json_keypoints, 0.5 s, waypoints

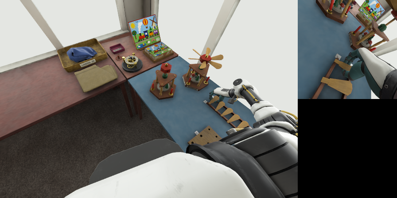R 335 -624 29, 0 0 -100, 96 30 0, 20, tips 15 28 124, 24 62 125, 6 65 125, -10 40 61, -21 39 56. Base. Camera 58 -30 732, 52 -18 -83, -32 -95 0
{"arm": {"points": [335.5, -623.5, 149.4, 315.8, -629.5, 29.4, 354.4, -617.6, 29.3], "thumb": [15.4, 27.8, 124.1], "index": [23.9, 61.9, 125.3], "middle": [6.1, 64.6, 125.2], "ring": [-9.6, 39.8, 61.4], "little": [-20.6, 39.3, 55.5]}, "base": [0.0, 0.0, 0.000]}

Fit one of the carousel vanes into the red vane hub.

{"arm": {"points": [335.0, -622.8, 174.5, 322.4, -626.6, 54.5, 347.0, -619.0, 54.4], "thumb": [17.0, 44.0, 119.7], "index": [22.6, 53.3, 122.5], "middle": [5.4, 54.8, 121.3], "ring": [-9.5, 40.7, 56.6], "little": [-21.1, 40.5, 51.3]}}
